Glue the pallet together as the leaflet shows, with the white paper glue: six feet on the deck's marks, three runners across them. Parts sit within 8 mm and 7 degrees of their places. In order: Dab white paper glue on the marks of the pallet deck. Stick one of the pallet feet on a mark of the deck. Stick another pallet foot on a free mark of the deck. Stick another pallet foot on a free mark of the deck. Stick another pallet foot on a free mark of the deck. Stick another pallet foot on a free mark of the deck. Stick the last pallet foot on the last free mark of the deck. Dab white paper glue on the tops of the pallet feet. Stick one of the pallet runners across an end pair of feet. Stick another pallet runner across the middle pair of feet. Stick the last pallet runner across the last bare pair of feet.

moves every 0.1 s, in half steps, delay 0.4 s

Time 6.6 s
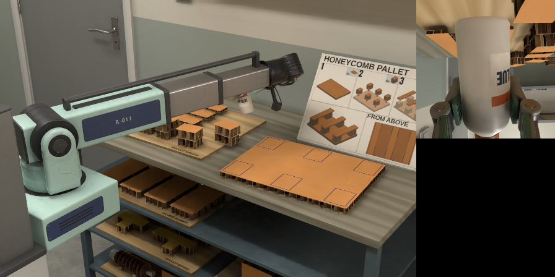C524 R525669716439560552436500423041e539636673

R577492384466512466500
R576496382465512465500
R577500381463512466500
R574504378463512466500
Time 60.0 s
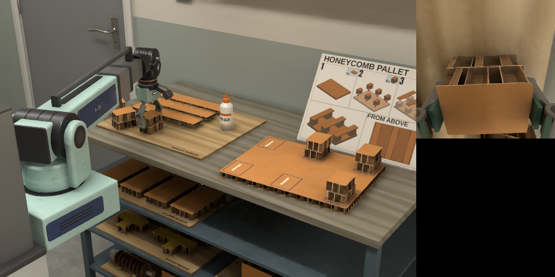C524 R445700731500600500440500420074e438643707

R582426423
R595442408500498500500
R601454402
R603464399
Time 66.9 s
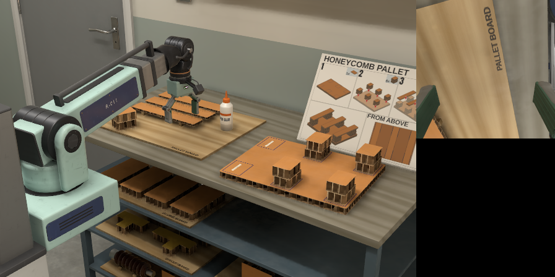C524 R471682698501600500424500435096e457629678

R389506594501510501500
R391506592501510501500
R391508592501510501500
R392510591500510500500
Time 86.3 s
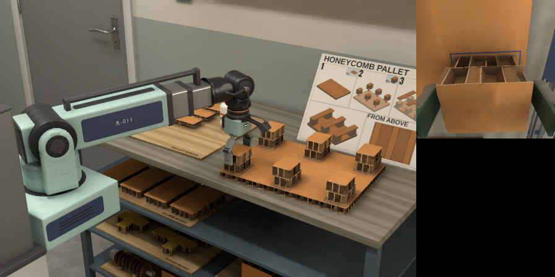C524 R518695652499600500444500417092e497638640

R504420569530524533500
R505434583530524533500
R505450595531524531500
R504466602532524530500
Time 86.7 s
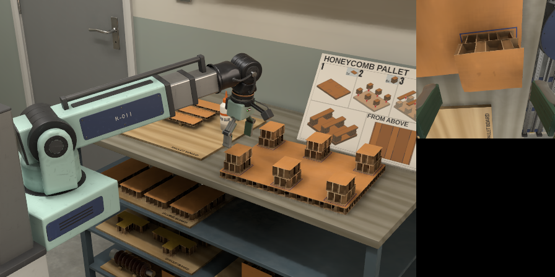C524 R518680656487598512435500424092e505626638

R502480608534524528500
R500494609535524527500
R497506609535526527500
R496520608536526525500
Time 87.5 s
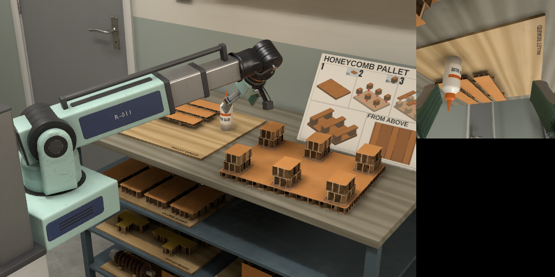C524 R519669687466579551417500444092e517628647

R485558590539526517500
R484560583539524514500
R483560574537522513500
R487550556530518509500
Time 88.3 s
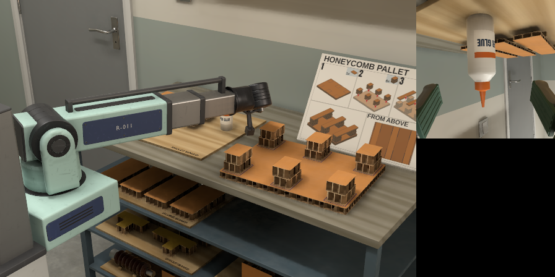C524 R515684717471543585405500468092e510659655

hold
R492516523500500500473
R485532546
R479546565
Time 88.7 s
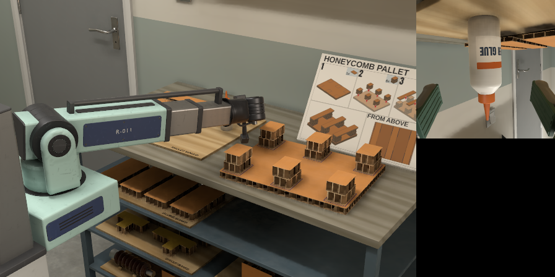C524 R515687720474537589404500472092e509662656

R479550567
R481544559
R486536547
R491520530
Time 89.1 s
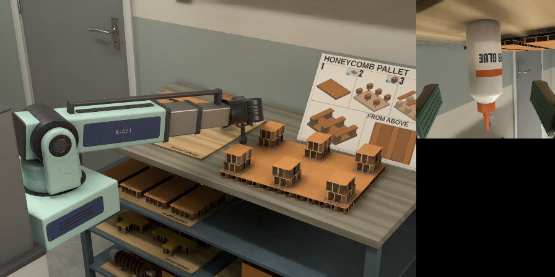C524 R513689724473537589404500471088e508664658

hold
R499504504
R499502501
hold
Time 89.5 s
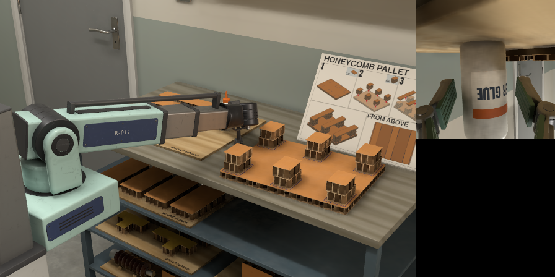C524 R510697734473537589404500471065e506671668

hold
R500500500500500500469
hold
hold
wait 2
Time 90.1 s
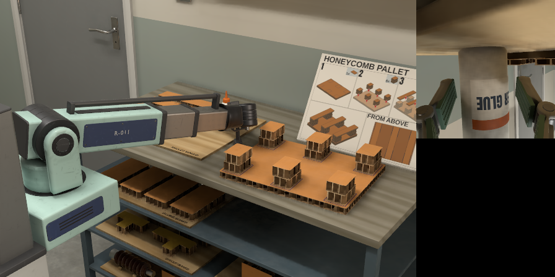C524 R510697734474537589404500472065e506671669

hold
R501486499496500499500
R501464496491500498500
R507434487483498495500
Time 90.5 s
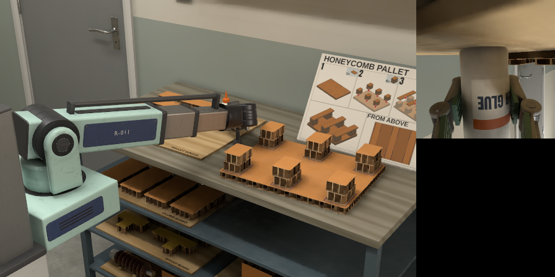C524 R510697734474537589404500472042e506671669

R516410468473496491500
R530402444463496487500
R545406419457494485500
R554418400454494485500
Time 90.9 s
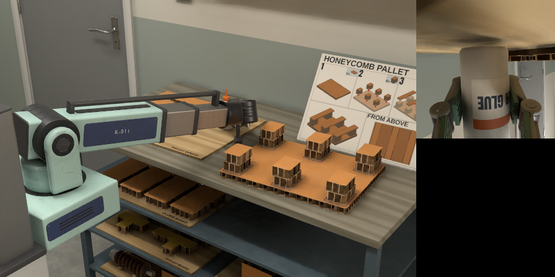C524 R510693734474541587404500471042e506665669

R562432388453494484500
R566446381453494484500
R568456375453494484500
R570464374453494484500
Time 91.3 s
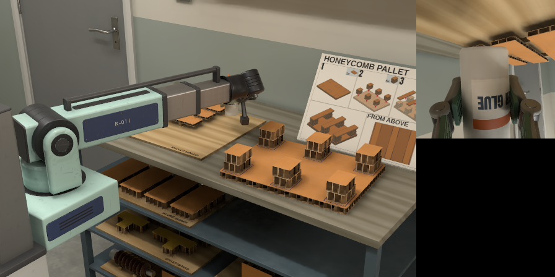C524 R515679725475558577405500469042e509649667

R571470372451494482500
R572476371452494481500
R572480368452494481500
R572486368452494481500
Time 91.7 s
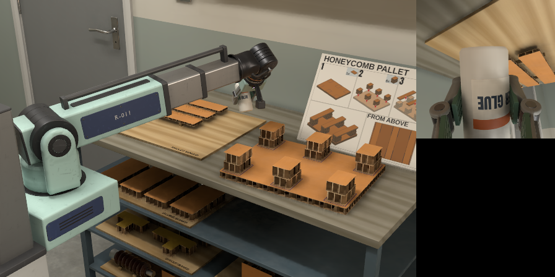C524 R525670706479578558406500466042e516630660

R572488368452494481500
R572492368452494481500
R574492367452494481500
R574494367452494478500
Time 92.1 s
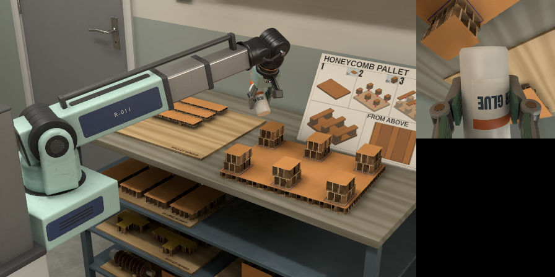C524 R537666685486592536407500463042e522619654

R575498368452494478500
R572500368452492478500
R574504367452492478500
R574504367452492478500
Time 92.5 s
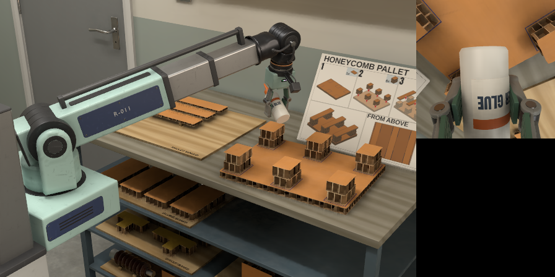C524 R550665661497600507408500460042e529613646

R575506368454494476500
R575508368454494476500
R574510370454494476500
R572514368454492476500
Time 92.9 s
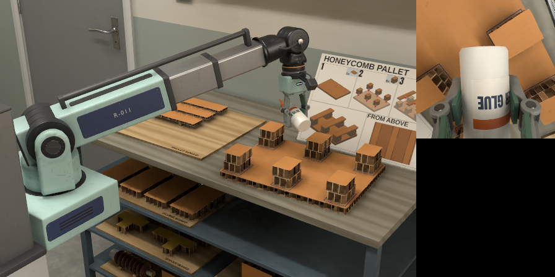C524 R561665640509598481410500456042e533614641

R572516371454492476500
R572520371455492475500
R572524371455492475500
R570528377457492476500
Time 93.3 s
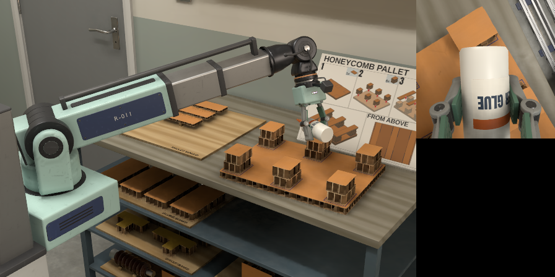C524 R573666618522588458411500454042e537620634

R565534385459494476500
R553538407465494479500
R540542430472494483500
R525536458480496490500
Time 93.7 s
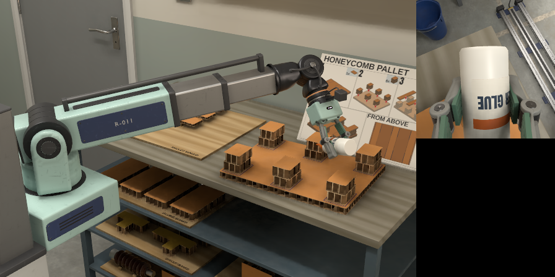C524 R583669600533574441413500451042e540628627

R512526478
hold
R501504499
hold
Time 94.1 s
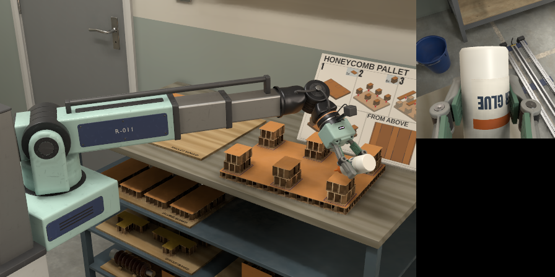C524 R591674585542558430414501449042e543641619

hold
R500502500
hold
R500504500
R500504500
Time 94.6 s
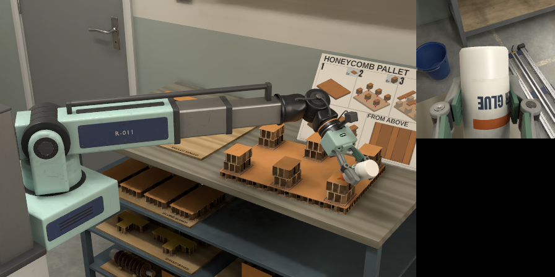C524 R592677583543554428415500448042e543645618

R500506500
hold
R500504500
R500504500
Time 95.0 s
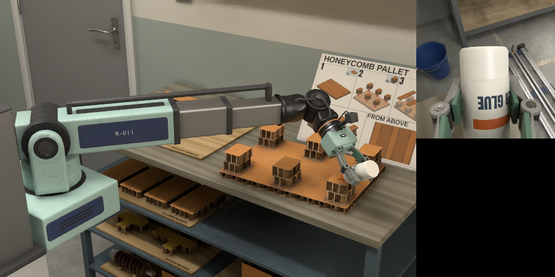C524 R592677583543555428415500448042e543646618

R499504501
R499504501
R499504501
hold
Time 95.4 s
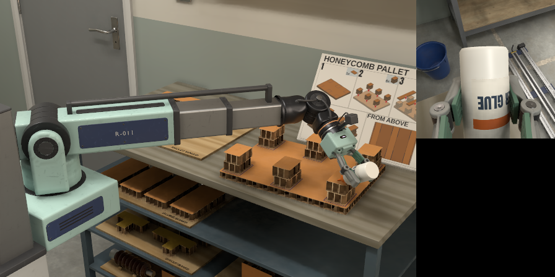C524 R592678583543555428415500448042e543647618

hold
R500498500
hold
hold
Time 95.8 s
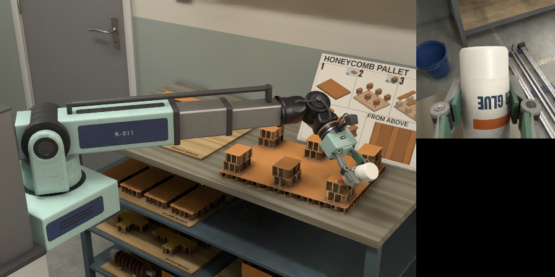C524 R592679583543555429415500448042e543647618

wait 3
R510500512
R521502527
R530502538
R532500543
R530500544
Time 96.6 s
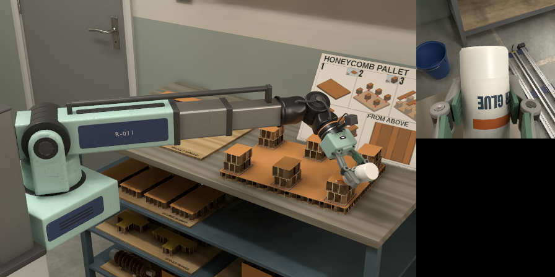C524 R592679583543555428415500448042e543647618

R530498544
R532492548
R535484551
R545480566
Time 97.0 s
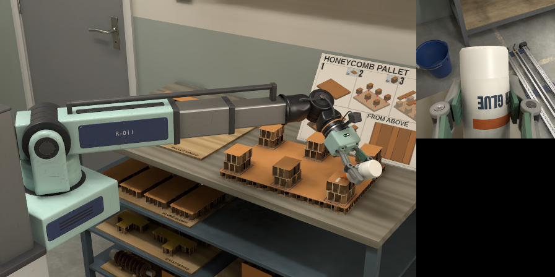C524 R597679589543555428415500448042e549647624

R554482583
R565488598
R568496603
R569504605
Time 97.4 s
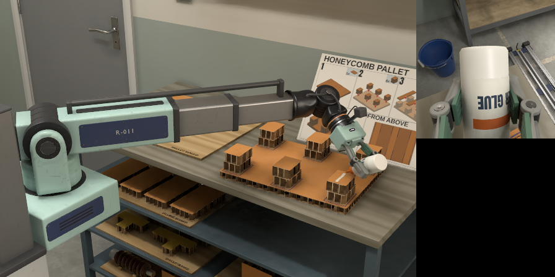C524 R602677597543555428414500448042e554646632

R565512601
R553518581
R538518559
R530512544
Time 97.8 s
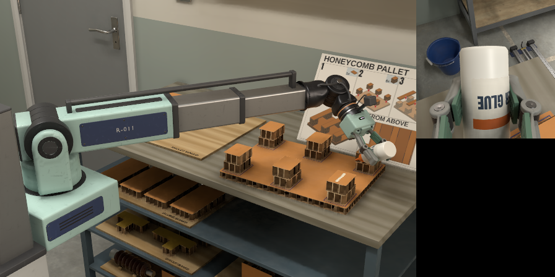C524 R612676612543555428414500448042e566645646

R527506541
R529502543
R530500544
R530500544
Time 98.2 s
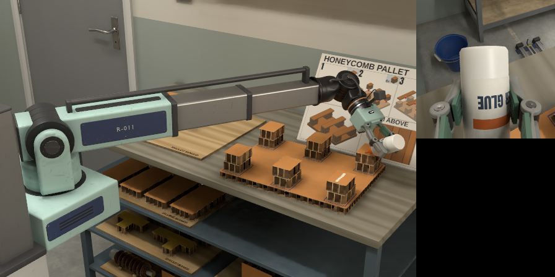C524 R621678625543554428414500448042e574647657

R526498546
R505492542
R476484541
R440480548
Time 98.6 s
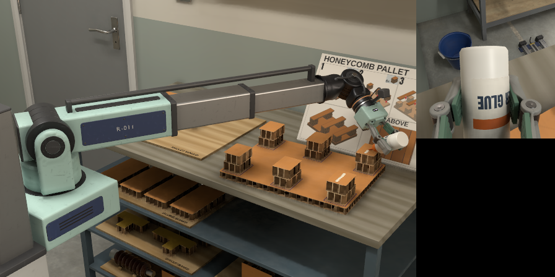C524 R625679631543555428415500448042e579647663

R412482557
R395488569
R390494573
R388504574
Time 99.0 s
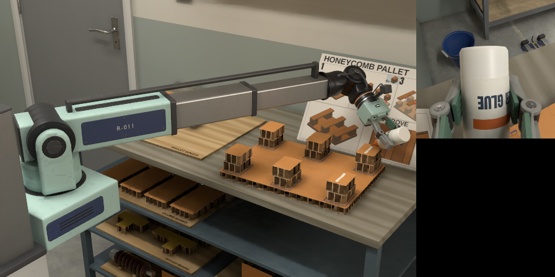C524 R626677638543555428415500448042e577646669

R393512570500500500500
R413518559
R438518538
R459514506
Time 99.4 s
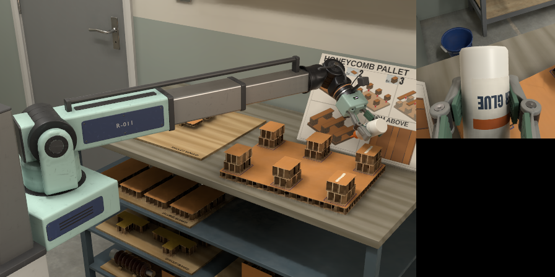C524 R609676649544554428415500448042e561645679

R468508482
R470502464
R470500456
R470500456
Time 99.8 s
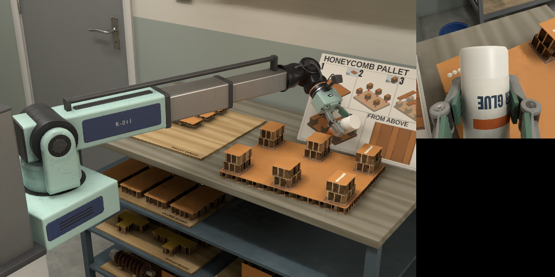C524 R596678658544554428415500448042e549647685

R470498453
R470492453
R465484449
R455480434
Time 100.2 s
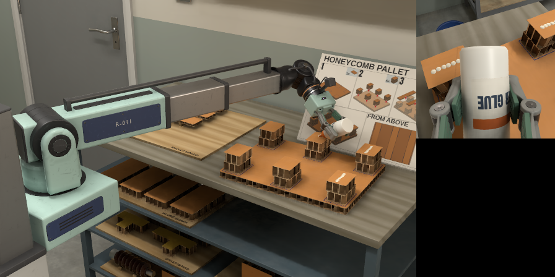C524 R591679653544555429415500448042e545647679

R444482416
R435488402
R432494397
R431504398
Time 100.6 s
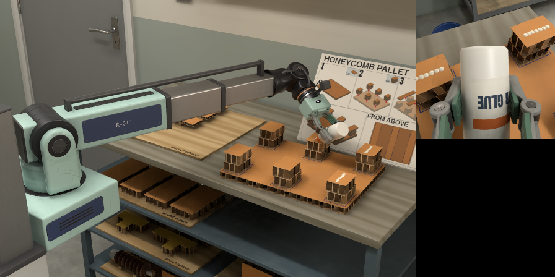C524 R587678646544554428415500448042e540647674

R434512401
R446518420
R459518441
R470512456
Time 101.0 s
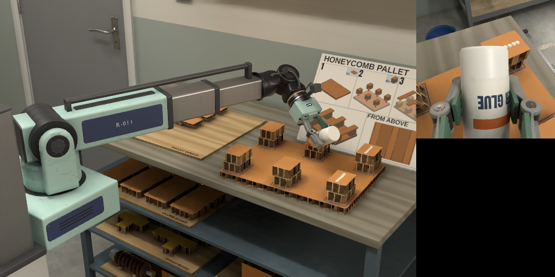C524 R575676630544555429415500448042e527645656

R471506460
R471500457
R470500456
R471500454
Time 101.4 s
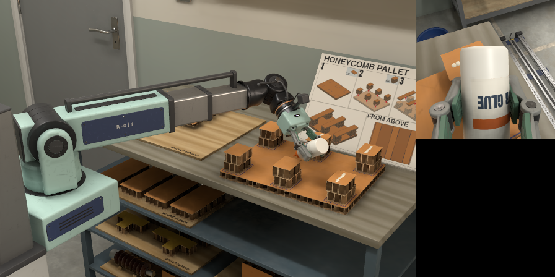C524 R567678617544554429415500448042e519647646

R469498460
R464492480
R454484506
R432480535
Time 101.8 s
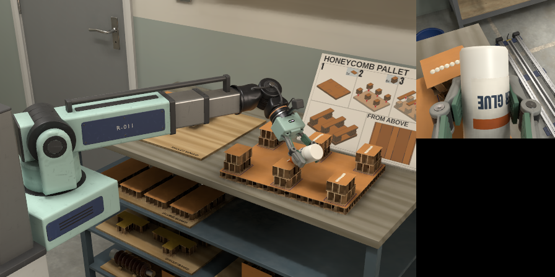C524 R562679611544555429415500448042e514647639

R412482557
R395488569
R390496573
R388506574
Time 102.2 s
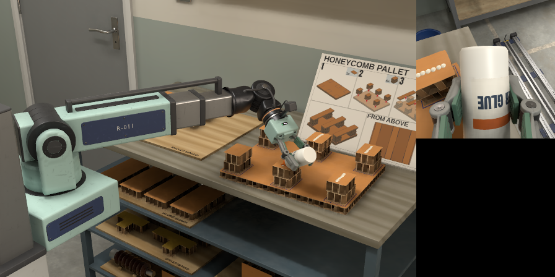C524 R556677608544554429415500448042e507646638

R391514571
R412518557
R441518541
R477514534
